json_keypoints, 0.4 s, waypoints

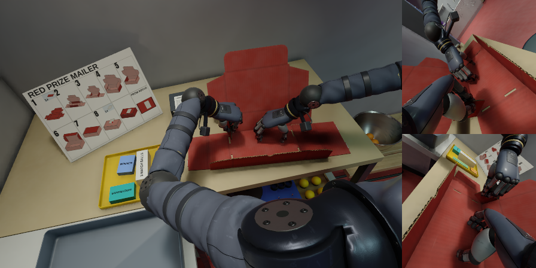R 527 -5 17, 1 0 -100, 46 89 1, 60, tips 17 8 124, 21 84 125, 4 82 124, -13 84 122, -28 86 109. L 580 125 69, 20 -9 -98, 19 98 -5, 0, tips 15 -34 124, 21 -48 125, 4 -49 124, -12 -47 122, -28 -49 110. Base. Camera 7 307 739, 66 -8 -75, -26 -96 -13
{"right": {"points": [526.5, -5.7, 136.5, 508.8, -40.9, 16.3, 545.3, 30.4, 16.8], "thumb": [17.5, 7.8, 123.8], "index": [20.7, 84.0, 124.8], "middle": [4.3, 81.7, 124.5], "ring": [-12.8, 83.5, 122.0], "little": [-27.6, 85.7, 109.5]}, "left": {"points": [555.2, 135.1, 185.6, 581.5, 134.5, 68.1, 577.7, 114.9, 69.1], "thumb": [14.8, -34.1, 123.7], "index": [20.6, -47.7, 124.8], "middle": [4.5, -48.5, 123.8], "ring": [-12.4, -46.9, 121.6], "little": [-27.5, -48.6, 109.5]}, "base": [0.0, 0.0, 0.000]}

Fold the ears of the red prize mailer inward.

{"right": {"points": [525.5, -9.3, 118.8, 508.3, -43.5, -1.3, 543.5, 25.4, -1.0], "thumb": [15.5, 11.6, 124.1], "index": [20.8, 84.6, 125.1], "middle": [4.4, 82.5, 125.7], "ring": [-12.2, 83.1, 122.1], "little": [-27.3, 85.2, 109.4]}, "left": {"points": [544.1, 96.0, 166.3, 567.1, 106.6, 48.6, 572.6, 87.5, 49.7], "thumb": [16.4, -44.5, 120.7], "index": [20.1, -40.5, 122.0], "middle": [4.5, -47.6, 123.6], "ring": [-12.0, -45.1, 120.9], "little": [-27.5, -48.5, 109.5]}}
